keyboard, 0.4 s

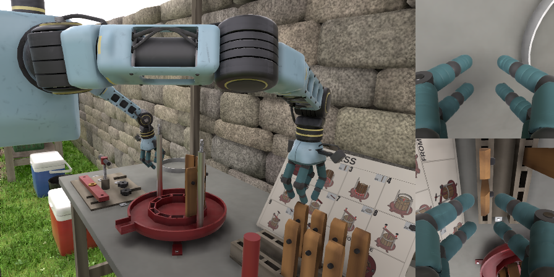R 236 289 699, 0 100 0, -82 0 -58, 21, tips 19 -18 131, 19 18 131, -19 18 131, -19 -18 131. L -230 429 1351, 16 97 20, 62 -26 74, 26, tips 19 21 131, 19 -21 131, -19 -21 131, -19 21 131. Base. Camera 493, 1 22 98, 100 -3 0

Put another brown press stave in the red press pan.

R> f35 s1
